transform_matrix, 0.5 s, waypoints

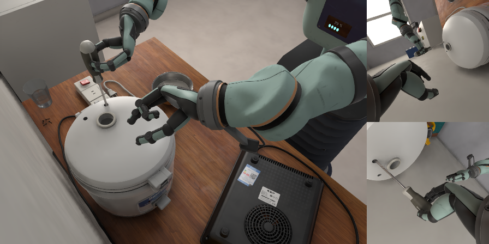R 686 -269 394, 98 -19 -9, 19 98 -6, 23, tips 13 21 104, 19 57 105, 6 56 105. L 724 -47 427, 85 -25 -47, 28 96 0, 15, tips 13 -20 104, 13 -59 105, 5 -37 62. Camera 834 184 778, -39 -45 -80, -76 65 1
right matrix: -0.096 0.186 0.978 0.686 -0.045 0.981 -0.191 -0.269 -0.994 -0.062 -0.086 0.394; gripper: 0.023; thumb: 0.013 0.021 0.104; index: 0.019 0.057 0.105; middle: 0.006 0.056 0.105
left matrix: -0.450 0.282 0.848 0.724 0.133 0.959 -0.249 -0.047 -0.883 0.001 -0.469 0.427; gripper: 0.015; thumb: 0.013 -0.020 0.104; index: 0.013 -0.059 0.105; middle: 0.005 -0.037 0.062

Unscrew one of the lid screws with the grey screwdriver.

right matrix: -0.099 0.786 0.610 0.693 0.006 0.613 -0.790 -0.262 -0.995 -0.074 -0.066 0.395; gripper: 0.008; thumb: 0.018 0.039 0.098; index: 0.019 0.047 0.102; middle: 0.005 0.049 0.103
left matrix: -0.450 0.282 0.847 0.724 0.132 0.959 -0.249 -0.047 -0.883 0.000 -0.469 0.427; index: 0.012 -0.059 0.105; middle: 0.005 -0.037 0.063
